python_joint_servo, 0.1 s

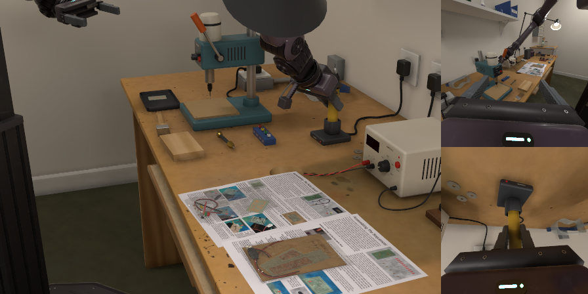R joints -2 67 -41 74 4 -14 87, 473 -572 93, 67 -26 -70, 36 93 -1, 24. L joints 57 55 -103 90 -5 61 -145, 396 75 273, -17 -98 -7, -98 18 -11, 110. Torso joints 890. Camera -875 -1014 580, 80 45 -39, 48 -87 -2
right.servo_j([-0.034, 1.164, -0.722, 1.290, 0.072, -0.253, 1.517])
right.gripper.move(0.024)
left.servo_j([0.994, 0.967, -1.794, 1.566, -0.092, 1.059, -2.530])
left.gripper.move(0.110)
torso.move(0.890)

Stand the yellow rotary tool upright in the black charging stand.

right.servo_j([-0.029, 1.145, -0.726, 1.271, 0.079, -0.245, 1.505])
right.gripper.move(0.000)
